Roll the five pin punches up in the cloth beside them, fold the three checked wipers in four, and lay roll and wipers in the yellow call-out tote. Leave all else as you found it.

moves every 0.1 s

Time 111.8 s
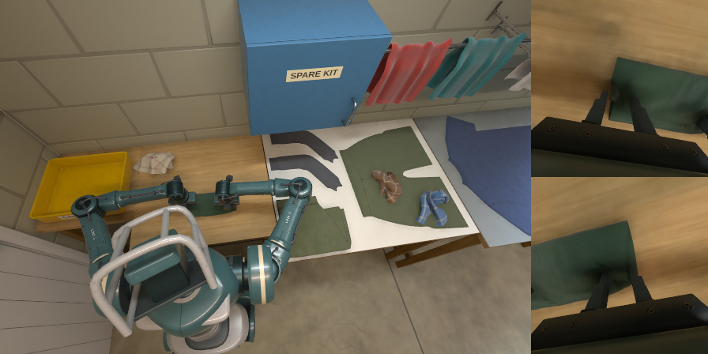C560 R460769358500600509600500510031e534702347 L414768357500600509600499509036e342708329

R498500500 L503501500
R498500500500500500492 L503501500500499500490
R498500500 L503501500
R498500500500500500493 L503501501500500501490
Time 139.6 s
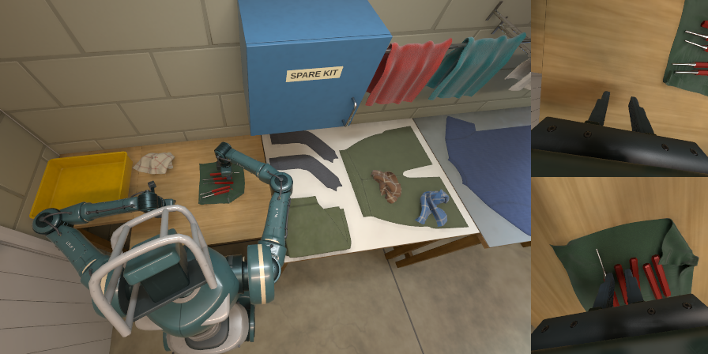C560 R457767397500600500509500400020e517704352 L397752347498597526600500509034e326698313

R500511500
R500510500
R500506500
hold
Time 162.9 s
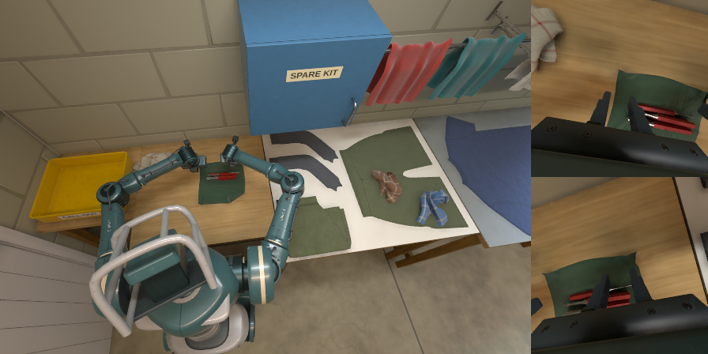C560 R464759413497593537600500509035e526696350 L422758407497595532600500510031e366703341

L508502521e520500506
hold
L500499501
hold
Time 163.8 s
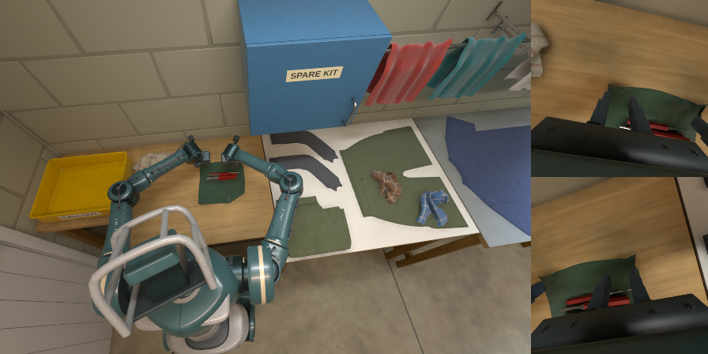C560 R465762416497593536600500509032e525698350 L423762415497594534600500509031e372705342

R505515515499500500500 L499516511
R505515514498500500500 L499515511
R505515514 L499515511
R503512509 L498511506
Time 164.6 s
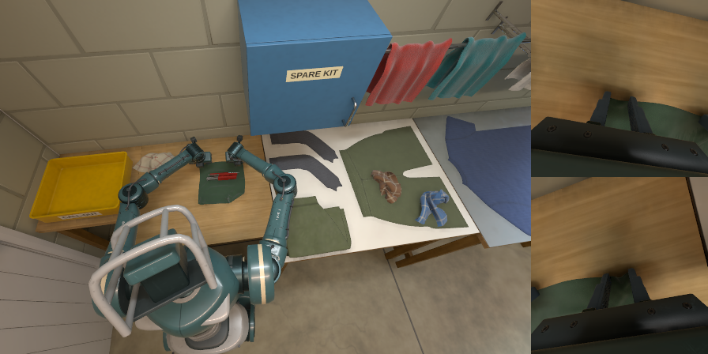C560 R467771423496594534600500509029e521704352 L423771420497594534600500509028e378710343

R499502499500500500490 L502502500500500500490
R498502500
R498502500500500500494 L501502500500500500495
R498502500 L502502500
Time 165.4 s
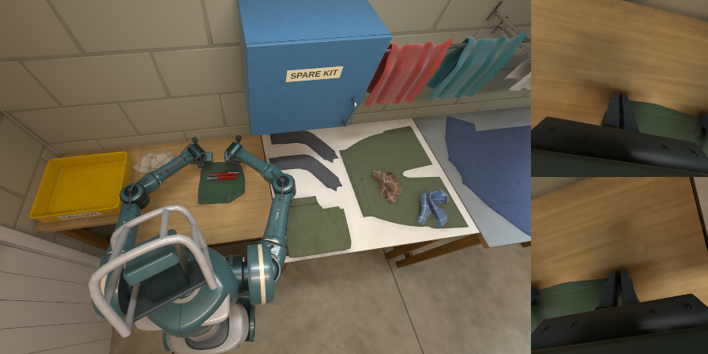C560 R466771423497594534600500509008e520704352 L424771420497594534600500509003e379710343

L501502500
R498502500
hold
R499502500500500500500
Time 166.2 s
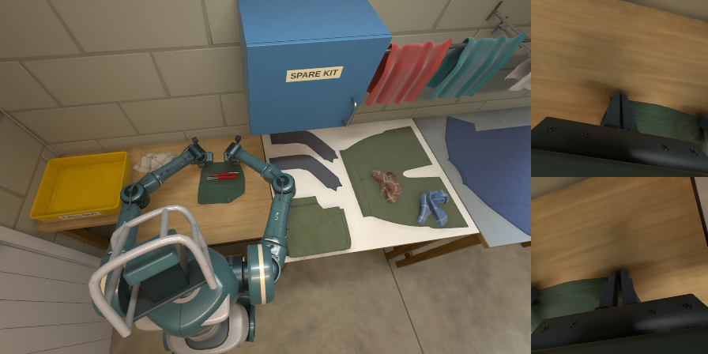C560 R466771422497594535600500509008e520704352 L424771420497594535600500509002e378710343

R501480495507500501500 L500481494508500501500e483486499
R501479490510500501500 L500479490510500502500
R502479485512500501500 L501479485511500501500
R502482480511500502500 L501483480511500501500
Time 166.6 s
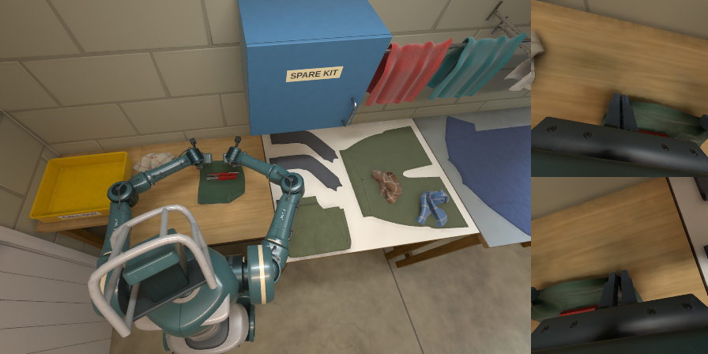C560 R466762418496588548600500509008e528698349 L425762416496588548600500509002e369704342

R502487476511500502500 L502487476511500501500
R503493475511500501500 L502492475511500501500
R503499475511500501500 L502499476511499502500
R503502478511500501500 L502503478511499502500e491499497
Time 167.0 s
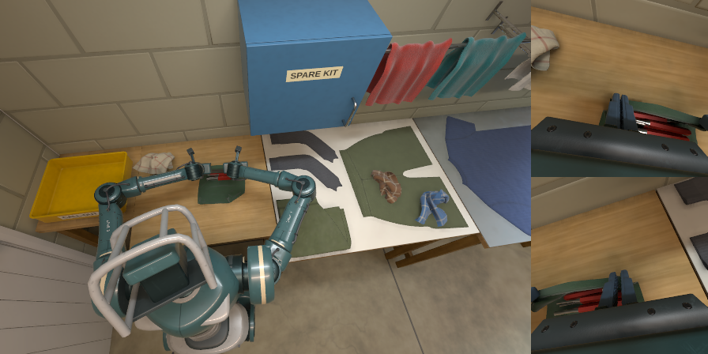C560 R467758408494578562600500510008e538697345 L426758405494578562600500509002e361703339

R502503487 L501503486507500501500
R501502496502501500500 L500501496
hold
hold
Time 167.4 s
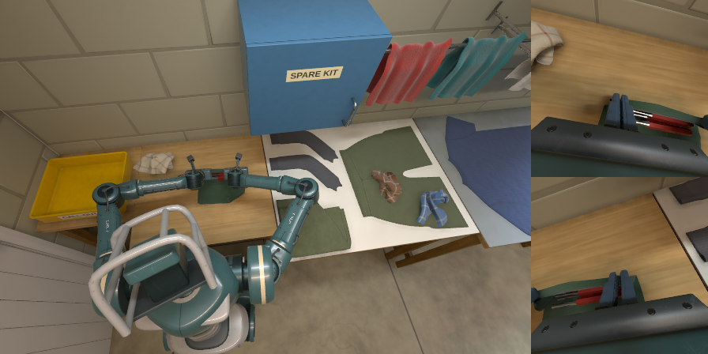C560 R467759404494574567600500509008e540698344 L426759402494574567600500509002e360703339

R500500500
R500500499 L500500499
R502503493504500500500 L500503493504500500500
R504506487507500500500 L500506487508500501500
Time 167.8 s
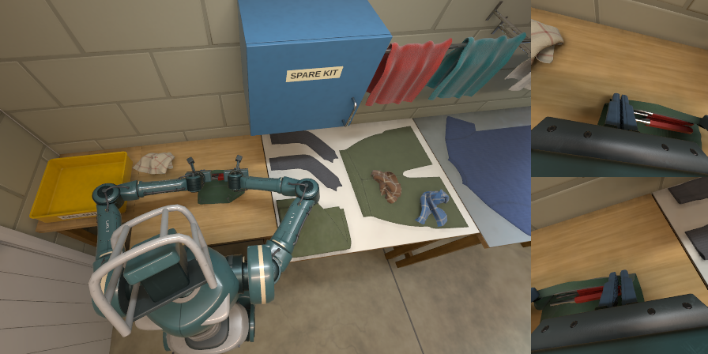C560 R468760402494572570600500509008e540699344 L426760399494572570600500509002e360703339

R504508485507500501500 L500508485507500501500
R503508487505500501500 L500508486505500501500
R502508489 L500508488
R502506491 L500507491
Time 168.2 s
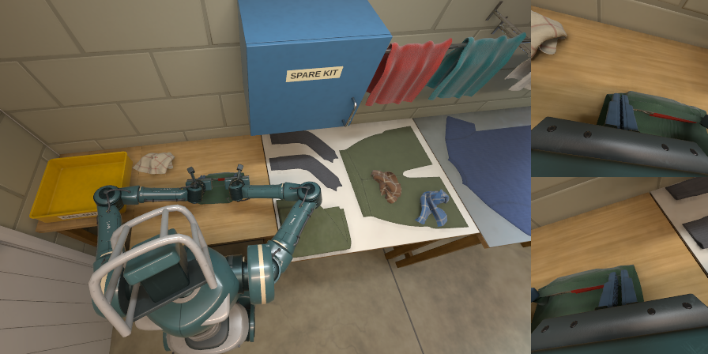C560 R469763396493567574600501509008e543702342 L427763394494567574600500509002e359706338

L500504495500499500500
R501501498
hold
hold
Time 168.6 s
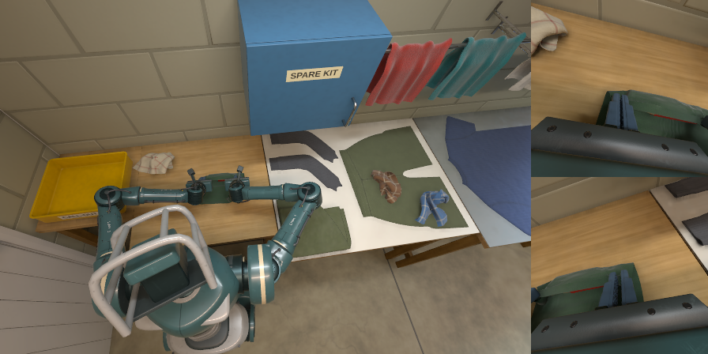C560 R469764395493567574600501509008e543703342 L427764393493567574600500509002e359707338

hold
hold
hold
R505500501501500500514 L495499500500500500518
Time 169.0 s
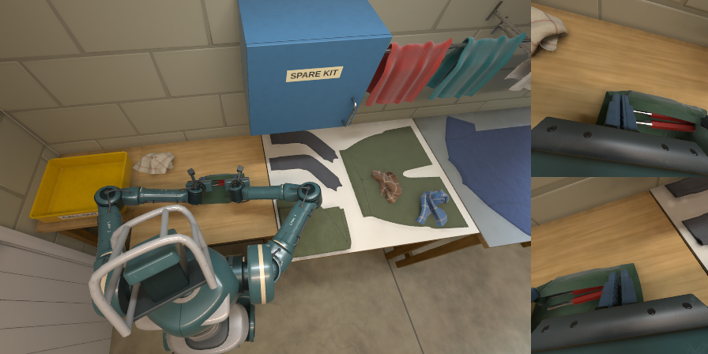C560 R469764396493567574600501509009e543703342 L427764393494567574600500509003e359707338

R508500500500500499500 L492499498499500500519
R507502494495500499500 L494501493495500500500
R504503489491500499500 L499503489491500499506e497494499
R503504487489500499500 L500504487489500499500
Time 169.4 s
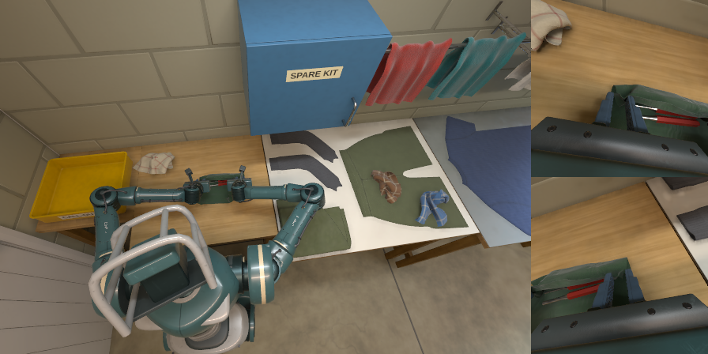C560 R472765392494573568600500509022e545702341 L424764389494573568600500509022e356706337

R503503486488500499500 L499503485488500499500
R501498485487500499500 L498498483487500499500
R498492484486500498504 L499492480485500499504
R497489483485500498500 L499490478485500498500
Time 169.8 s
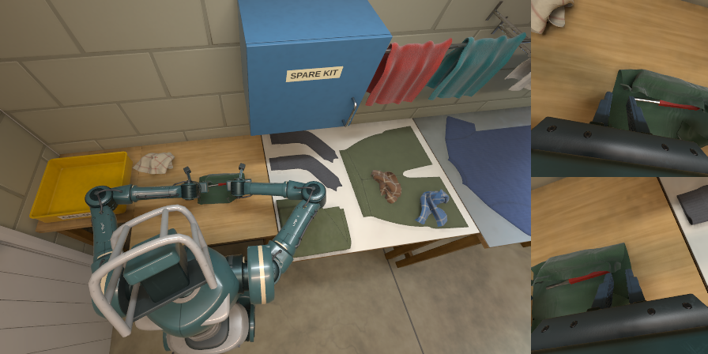C560 R472763386495585552600500509026e546698340 L424763381495586551600500509026e354703336

R497489483485500498505 L499489478485500498500
R497489483485500498500e497494502 L499489478485500499500e497490498
R498490483485500498500e495489502 L499489479485500499504e498490498
R498490482485500499500e495487501 L499489479485500498500
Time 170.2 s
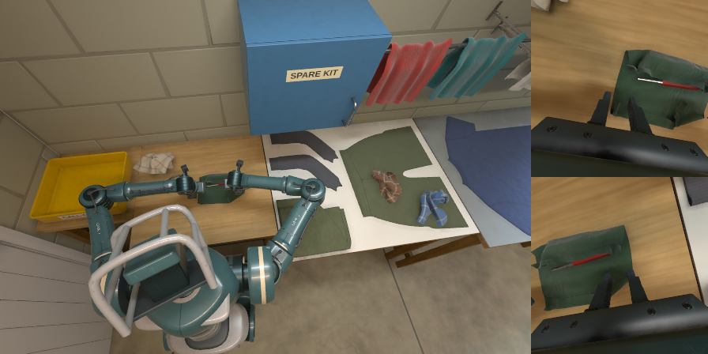C560 R471759379497594534600500509028e544693341 L423758373497594534600500509030e352699335

R497489483486500499500 L499490480486500498500
R498493490491500499500 L499493488491500499500
R499498497497500500503 L500498496
hold
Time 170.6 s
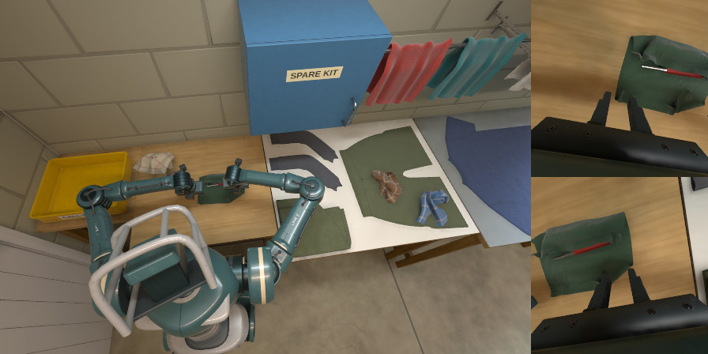C560 R470756374498598521600500509031e542691341 L423756367499598521600500509030e351699335

hold
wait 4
L499500501
hold
hold
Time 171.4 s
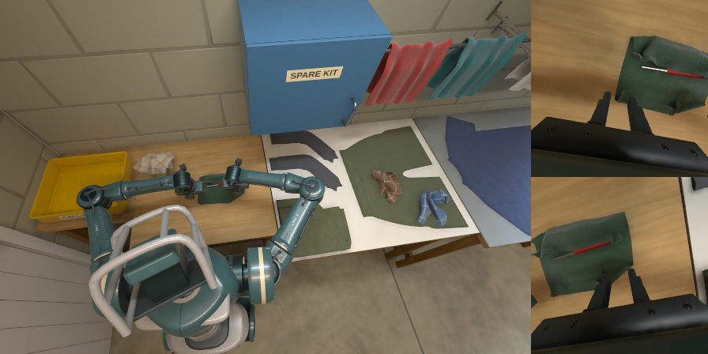C560 R470756374498598521600500509031e542691341 L423756368498598521600500509030e351699335

hold
R497508501496500499497 L504509499496500500500
R493517503492500499500 L508517499492500500497
R491521503490500499500 L509520499491500499500
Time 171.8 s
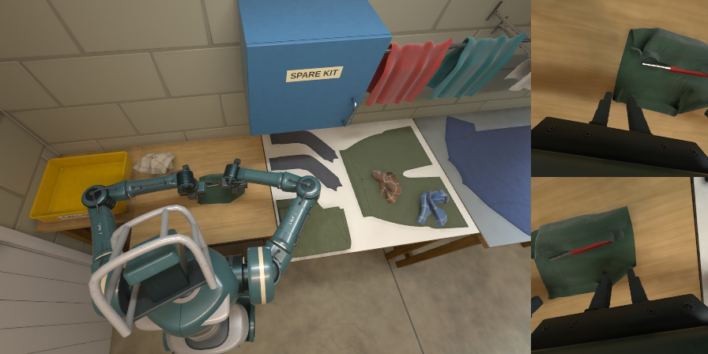C560 R468760375499599513600500509028e540693343 L425760367498599513600500509027e353701336

R492520502491500499496 L509520498491500499500
R492519502491500499500 L508520498491500499500
R492519503492500499500 L508519499491500499500
R495514502495500500500 L505514499
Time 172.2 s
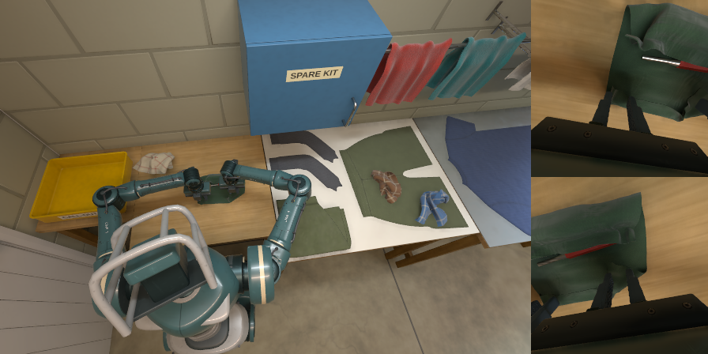C560 R465769376500600500600500509024e533698347 L428769367500600500600500509027e358707338

R499509500 L501509500
R500506500 L500506500
R500506500 L500506500
R500504500 L500504500500500500497
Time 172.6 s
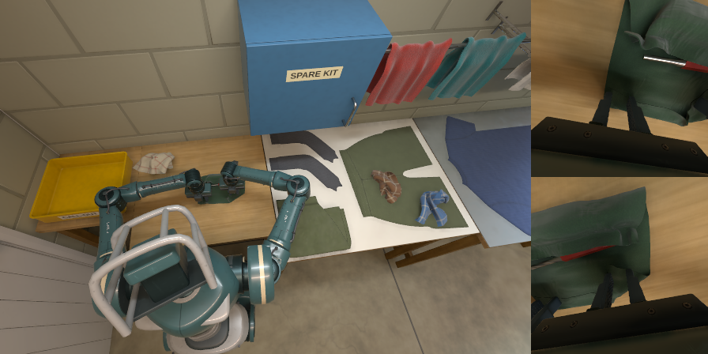C560 R464772376500600500600500509024e532700348 L429772367500600500600500509027e359709338

L500501500500500500496
L500500500500500500509
R500500501500500500494 L500500500500500500495
hold
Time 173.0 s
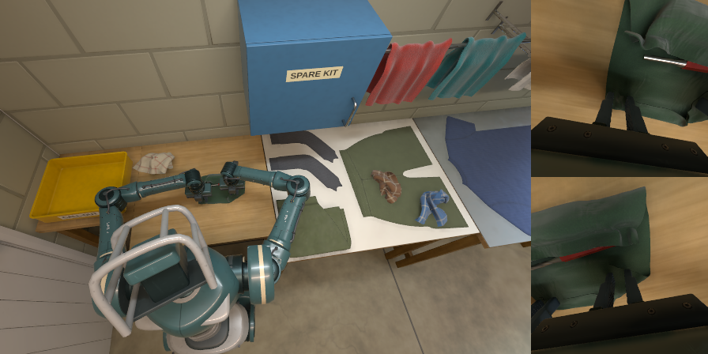C560 R464772376500600500600500509018e532700348 L429772367500600500600500509018e359709338

hold
hold
R500500500500500500494 L500500500500500500494
hold
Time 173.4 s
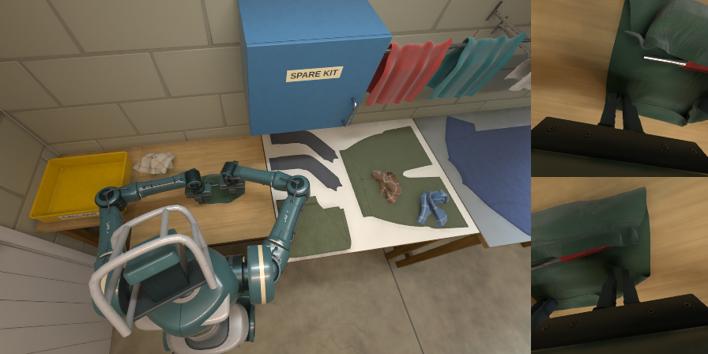C560 R464772376500600500600500509012e532700348 L429772367500600500600500509013e359709338

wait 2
R500500500500500500496 L500500500500500500495
hold
L500500500500500500503
hold
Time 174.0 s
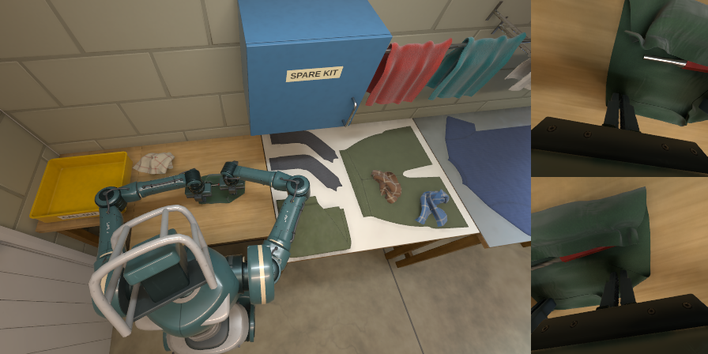C560 R464772376500600500600500509005e532700348 L429772367500600500600500509005e359709338

R500500500500500500495 L500500500500500500495
hold
hold
hold
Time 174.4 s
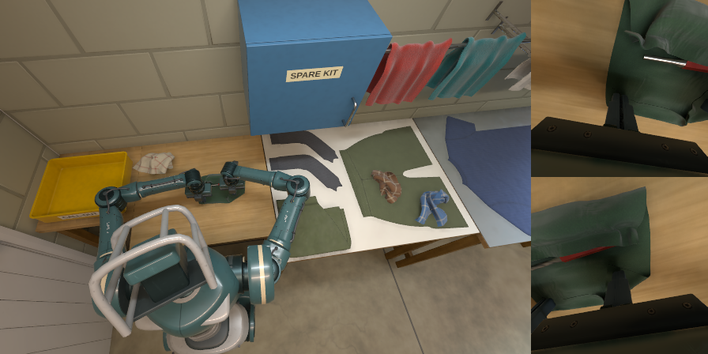C560 R464772376500600500600500509000e532700348 L429772367500600500600500509002e359709338

hold
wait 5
R501497499
R501495499500500500527
hold
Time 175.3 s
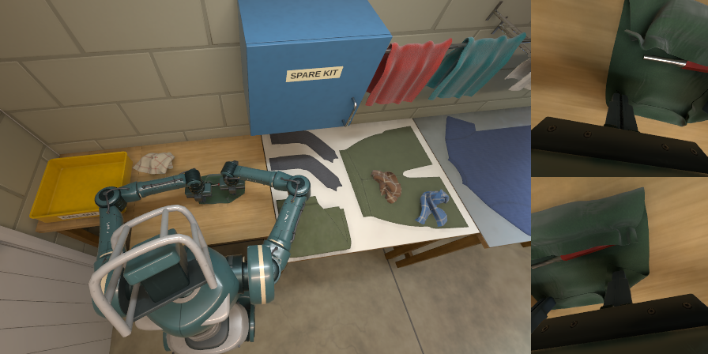C560 R465771376500600500600500509000e533699347 L429772367500600500600500509002e359709338

R500499500
hold
hold
hold
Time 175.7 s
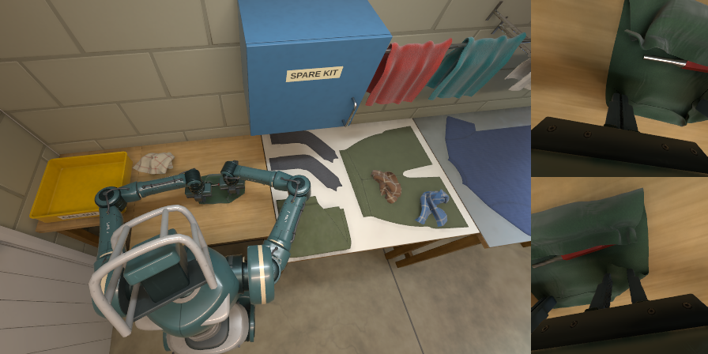C560 R465770376500600500600500509027e533699347 L429772367500600500600500509002e359709338

hold
R500502500
R500504500
R500505500
R500504500
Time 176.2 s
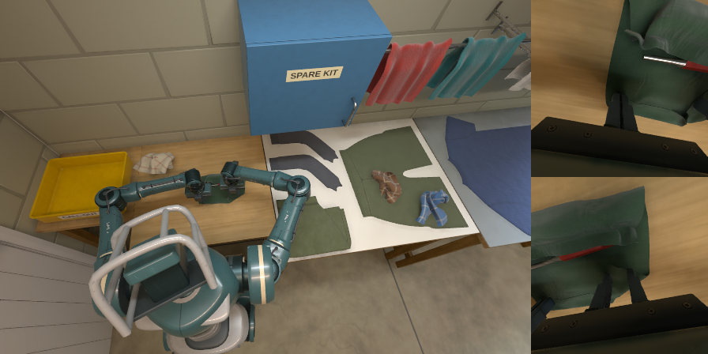C560 R465772376500600500600500509027e533700347 L429772367500600500600500509002e359709338

R500503500
hold
R500501500500500500494
hold
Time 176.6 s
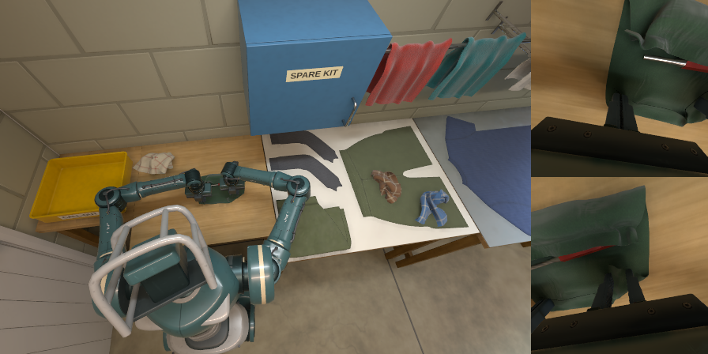C560 R465772376500600500600500509021e533700348 L429772367500600500600500509002e359709338

hold
hold
R500501500500500500496
hold
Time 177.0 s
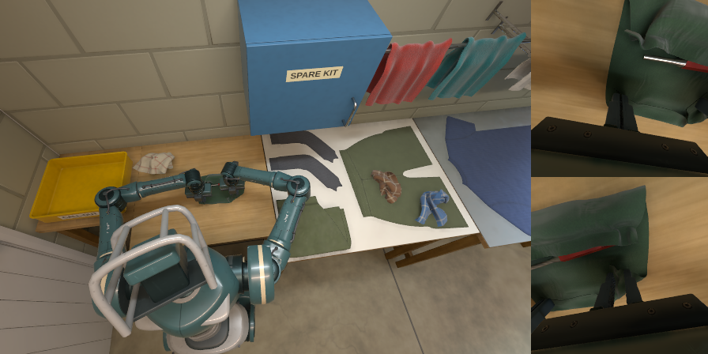C560 R465772376500600500600500509017e533700348 L429772367500600500600500509002e359709338

hold
hold
R500501500500500500495
hold
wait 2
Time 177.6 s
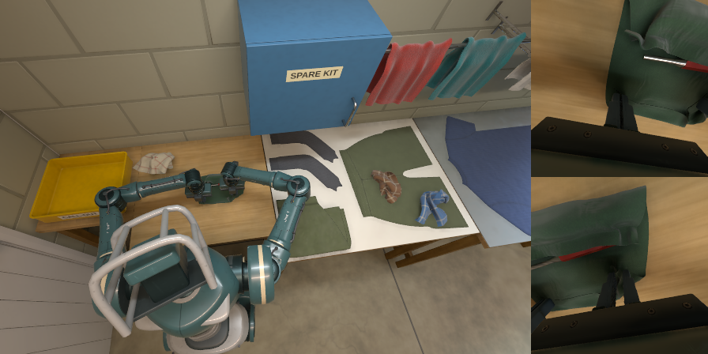C560 R465772376500600500600500509013e532700348 L429772367500600500600500509002e359709338

R500502500500500500495
hold
hold
hold
R501502500500500500495
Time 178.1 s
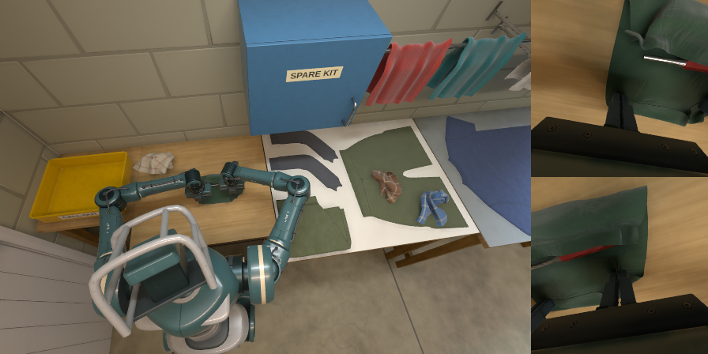C560 R465772376499600500600500509006e532700348 L429772367500600500600500509002e359709338

hold
hold
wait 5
R504496498 L500496500
R507491496 L500492499
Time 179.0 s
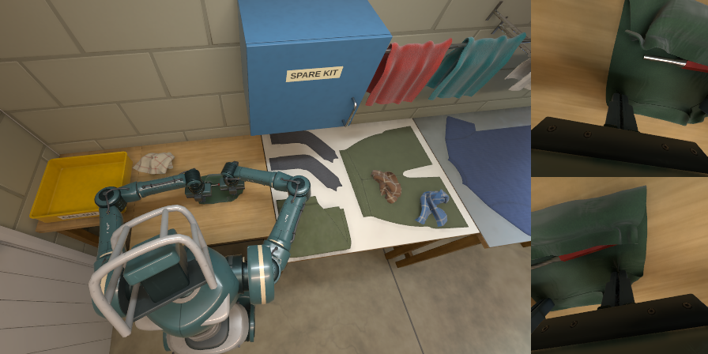C560 R465771376499600500600501509003e533700347 L429771367500600500600500509002e359708338

R508487496 L500490498e499493500
R508487496 L500490498e499492500
R508487496 L500491499e499493500
R507488496 L500491498
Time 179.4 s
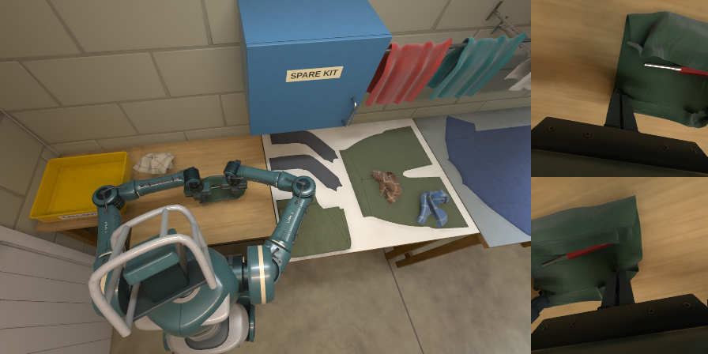C560 R468766374499600500600501509003e537697345 L429767366500600500600500509002e359705338

R505492497 L499494499
hold
R501500501500500499500
R501500501
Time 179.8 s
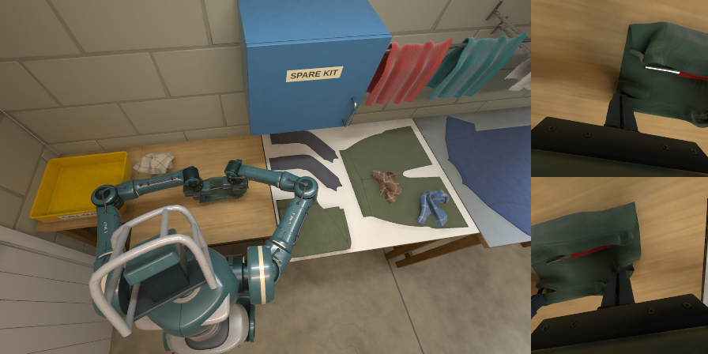C560 R469764373499600500600501509003e538696345 L429765366500600500600500509002e358705338

hold
R500498500 L500498500
R500487501 L500487503
R499477503e497487500 L500476508
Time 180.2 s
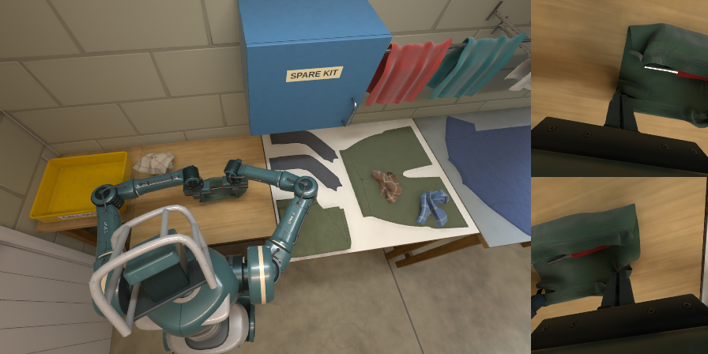C560 R469762373499600500600501509003e538695344 L429763366500600500600500509002e359704338

R499476507e497487500 L500475513
R499480512e495489501 L499480516
R499482515 L499483518
R498483514 L499484517
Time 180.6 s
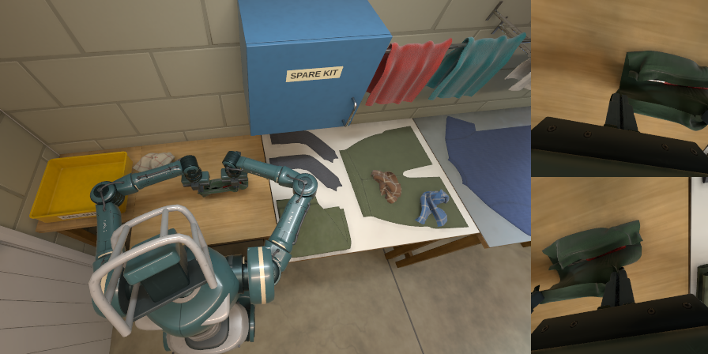C560 R469753378500600500600500509003e536691345 L429753373500600500600500509002e361699339

R499489508 L499490510500500500500
hold
L500500500
hold
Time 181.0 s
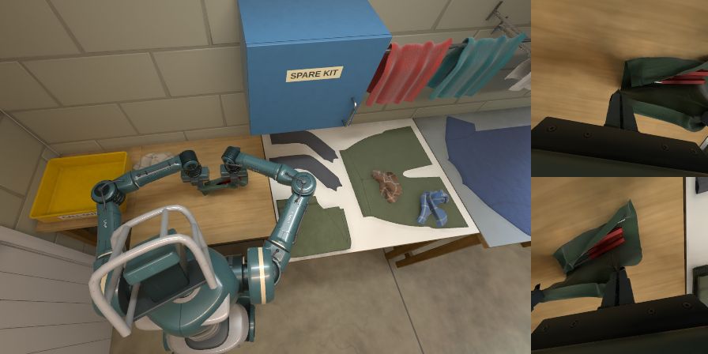C560 R468750380500600500600500509003e535690345 L429751376500600500600500509002e362698339

hold
hold
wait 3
R500505491506500500500 L499506494506500501500
R500511482511500501500 L499512489512500501500
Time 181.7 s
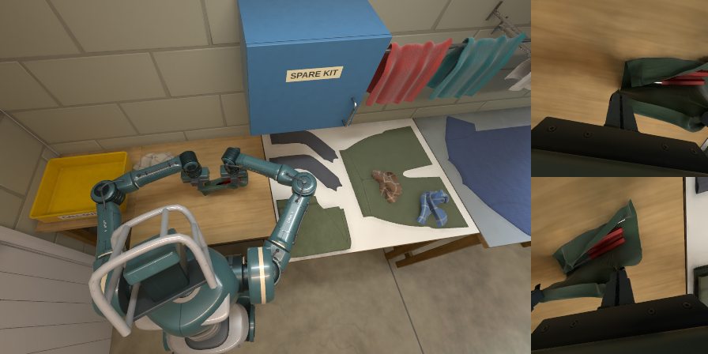C560 R468751379500600503600500509003e536690345 L428752375499600504600500509002e361698339

R500513478514500502500 L499514486514500501500
R501513478514500501500 L499515485513500502500
R501516475513500501500 L500517484513500502500
R501519473513500501500 L501518484513500501500
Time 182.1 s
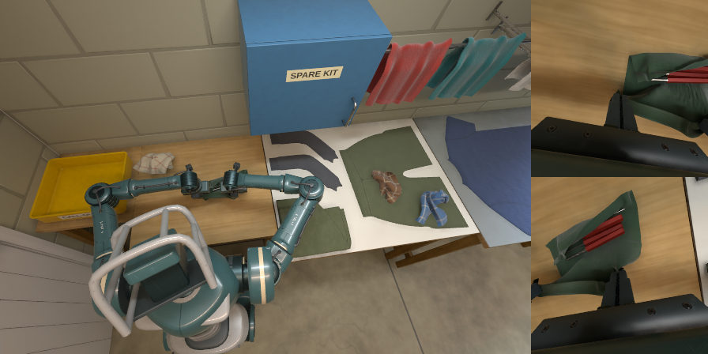C560 R468757369498597524600500509003e542691341 L428758368498597524600500509002e356700337

R501520471513500501500 L500520484513500501500
R502519472512500501500 L500519484513500501500e500506501
R501516479507500501500 L501515488508500501500e503503502
R500513486 L501511492
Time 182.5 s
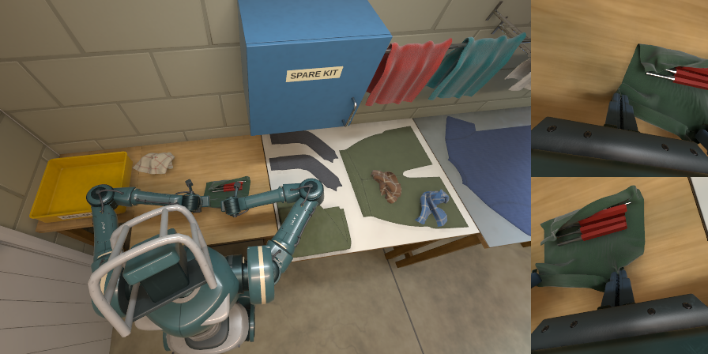C560 R469766357496591540600500509003e543696342 L429766362497591541600499509002e356702337

R500512489500500500500 L500510494
R500511490 L500509495
R500506494 L500505497
hold
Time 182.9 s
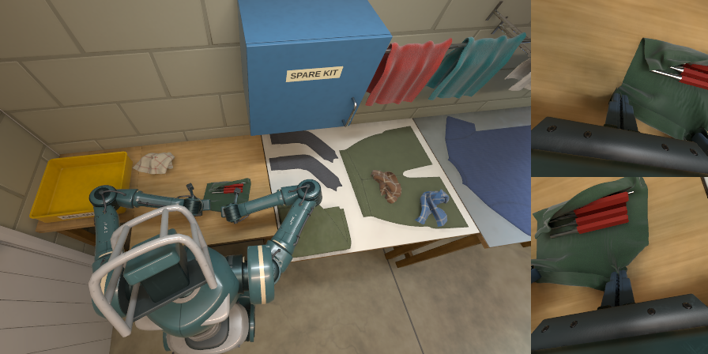C560 R468770354496591541600500509003e542699343 L429770360497591540600500509002e356704337

hold
hold
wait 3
R503500499500500500519 L497501499500500500520
R506499497500500500521 L495500497500500500522
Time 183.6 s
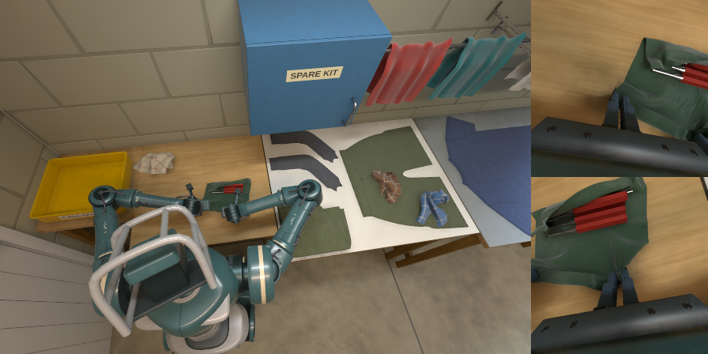C560 R469770353496591540600500509015e542699342 L428770359496592540600500509010e356704337

R507496495 L495497493
R507495493500500500507 L496494491501500500511
R506494491 L496493490
R508492491499500499500 L495492490499500500500
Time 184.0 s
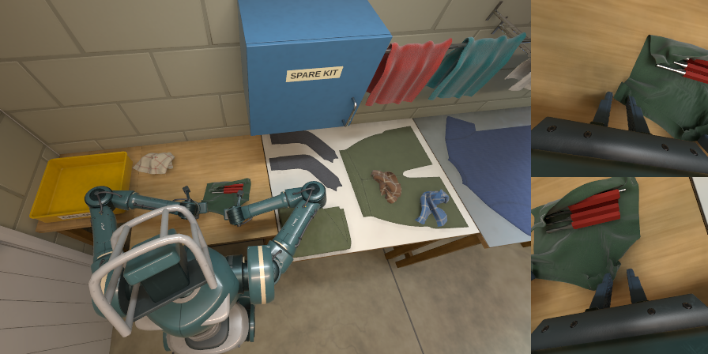C560 R472768350496591540600500509026e546698340 L426768356497591541600500509026e354704336

R517486497494500499500 L491486493493500500500
R525480503489500498500 L487480497488500499503
R529477504486500498500 L485477498486500499500
R529476504485500498504 L485476498485500499500
